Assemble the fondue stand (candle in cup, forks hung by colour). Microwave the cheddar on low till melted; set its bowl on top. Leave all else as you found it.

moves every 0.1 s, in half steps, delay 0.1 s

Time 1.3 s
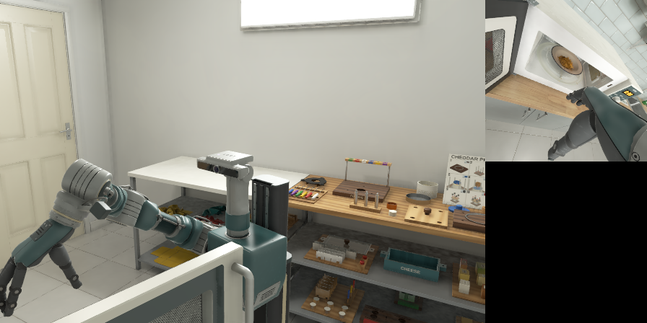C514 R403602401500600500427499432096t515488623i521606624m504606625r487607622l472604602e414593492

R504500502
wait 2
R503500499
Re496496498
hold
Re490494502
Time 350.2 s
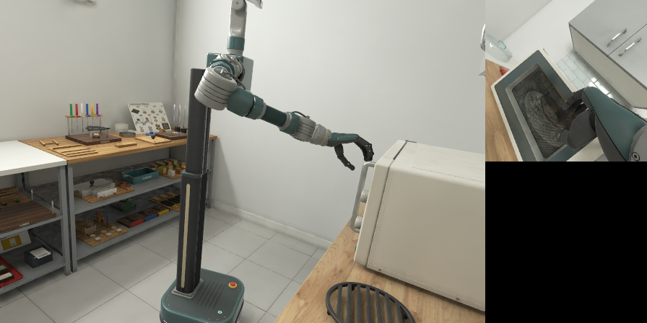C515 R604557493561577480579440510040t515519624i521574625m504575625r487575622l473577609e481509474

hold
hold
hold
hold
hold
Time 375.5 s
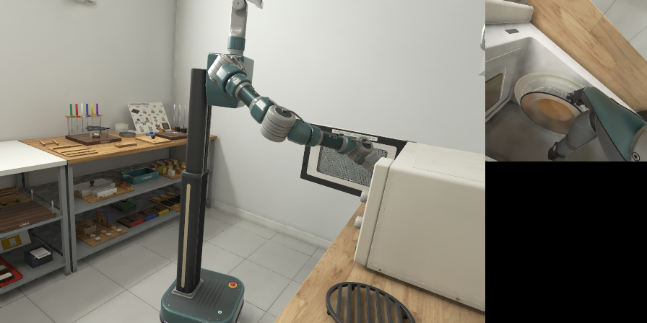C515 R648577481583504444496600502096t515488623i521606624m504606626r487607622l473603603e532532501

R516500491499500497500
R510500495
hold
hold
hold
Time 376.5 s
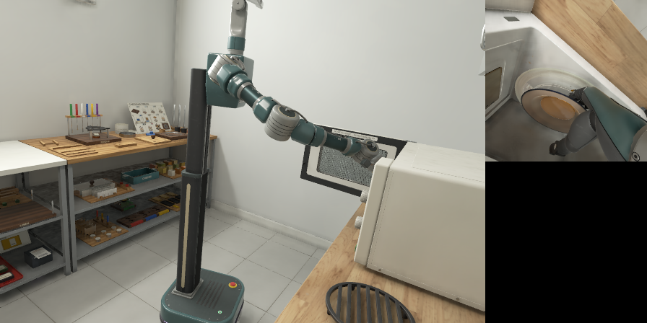C515 R652578479583504444497600503090t515498624i521601625m504604625r487601622l472599605e536532504

Rt500513500i500503500r500489500l500491502
R499500502501500503500t500513500r500501500l500488501
R499502502t500514500l500487500
R499502502501500503500t501509499i499492501m500498499r500503500l500510498
Rt502521496i499482502m500493500r500498500l500512498
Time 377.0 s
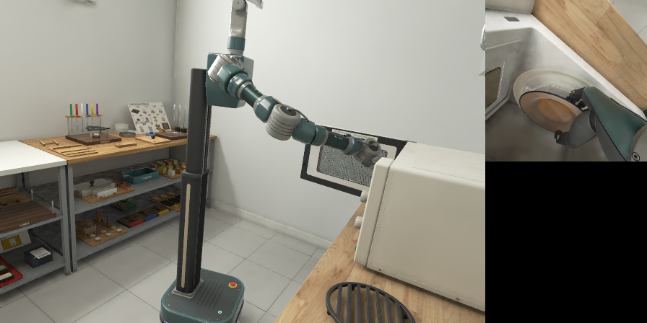C515 R652579479583507445495600504067t515519624i521600625m504602626r487594622l472583609e537531504

R499502502501500503500t503533488i499474500m500488499r500495500l500510499
Rt503530488i500477499m500490500l500501500
R499498502502500501500t502517493i500482498m500490499r500496500l500492503
Rt500505500i500487497m500490499r500496500l500498501
R497496503501500503500t499503502i500488497m500490499r500496500l500498501
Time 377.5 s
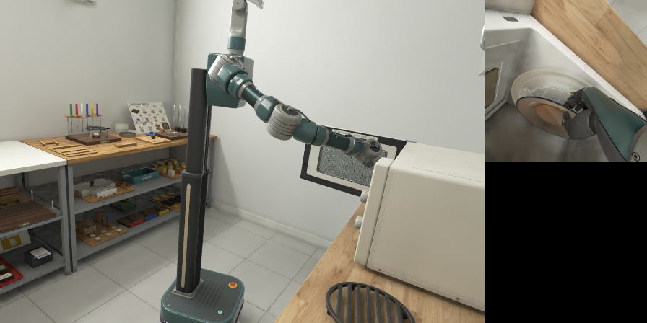C515 R653580479583510445492600506012t518554613i521575625m504587625r487590622l472592608e537531505

R497498503t500506499i500488497m500491499r500496500l500499500
Rt501510496i500488498m500493499r500496500
Rm500495499r500496500
R497498503500500500500t500503499i500491498m500499500l500499500
Rt500498502i500493499m500501501r500498500
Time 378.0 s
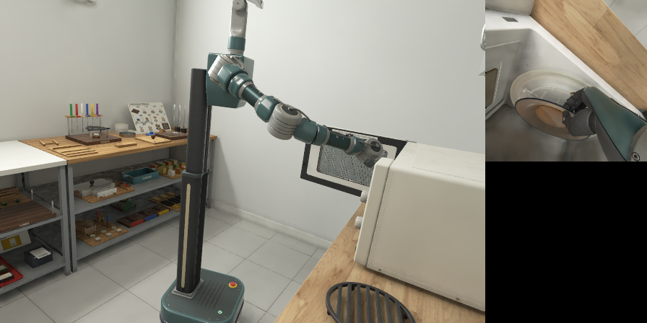C515 R653580479583511445491599506003t518556616i521572625m504575624r487583622l473589609e538531505

Rt499494504i500496500m500503501r500498500
Rt499493504i500498500l500499500
Rt499493503i499500500
Rt498476505i500497500m500492500r500489500l500489501
R496498505t498476504l500484500
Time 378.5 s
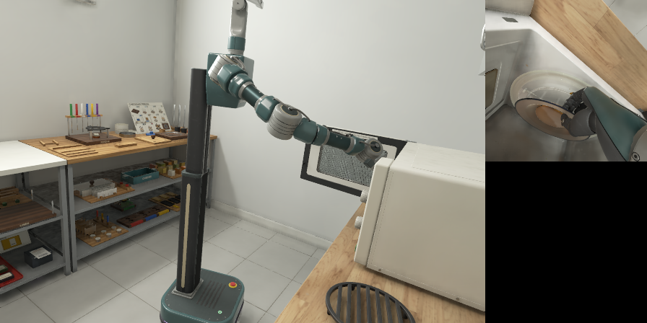C515 R653580479583511445491599507011t517548620i521572625m504577625r487581622l473587609e538531505

Ri500494500
Ri500495500m500496500l500494499
R497496503
Rm499497500
Ri500497499
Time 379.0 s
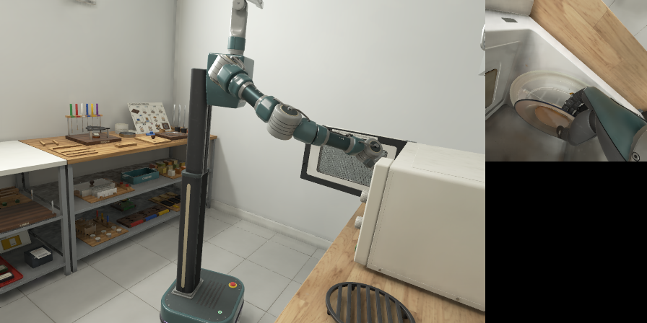C515 R652580479583511445491599507030t514525624i521569626m504570625r487570622l473571609e538531505

hold
Rm500498500
hold
hold
Ri499499500
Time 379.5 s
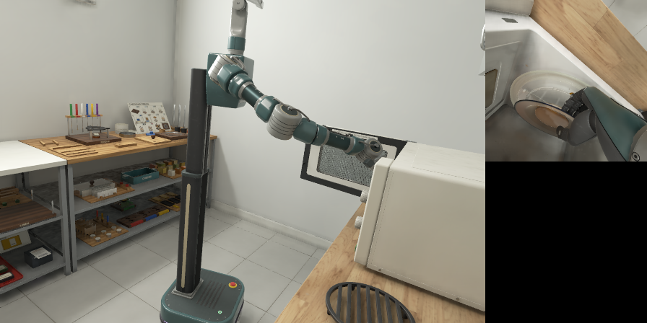C515 R652580479583511445491599507028t514525624i521567625m503569626r487570622l473571609e538531505

Rm501498499
Ri499500500
hold
Rm500499499
Ri501500499
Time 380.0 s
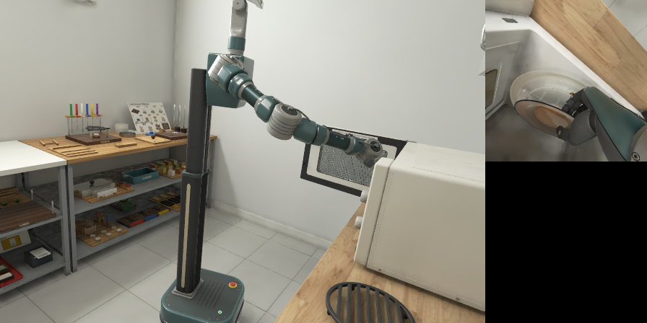C515 R652580479583511445491599507029t514525624i520568625m504568626r487570622l473571609e538531505

hold
hold
Ri500499500
hold
Ri500502500m500499499r500499500
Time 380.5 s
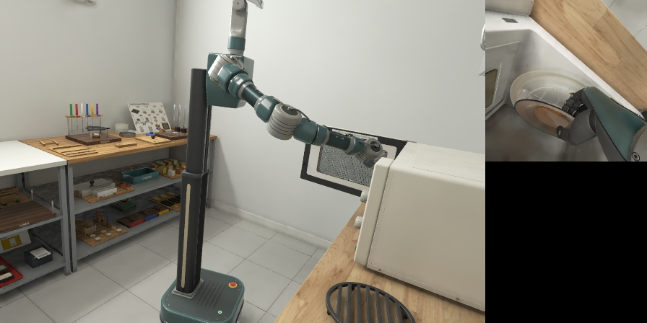C515 R652580479583511445491599507029t514525624i521569625m504569625r487570622l473571609e538531505

Rt501505500i500502500m499500500r500494500l500495500
Rm499500500
Ri500502500m500500501r500499500l500495500
Rt500504500m501500500r500501499l500495500
Rt500503500l500495500
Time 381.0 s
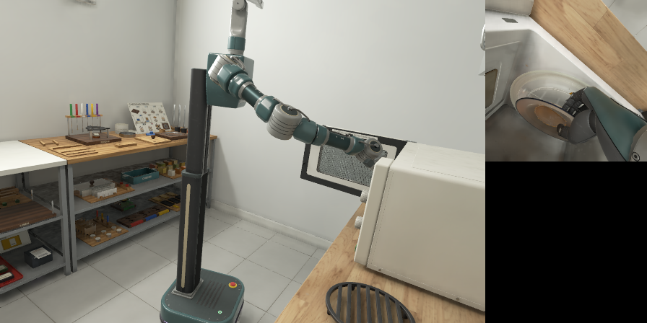C515 R652580479583511445491599506026t515529624i521571625m503570625r487567622l473567609e538531505

Rt500503500i500501500l500495500
Rt500504500i500501500l500495500
Rl500501500
Rt500503500i500501501
Rt500503500
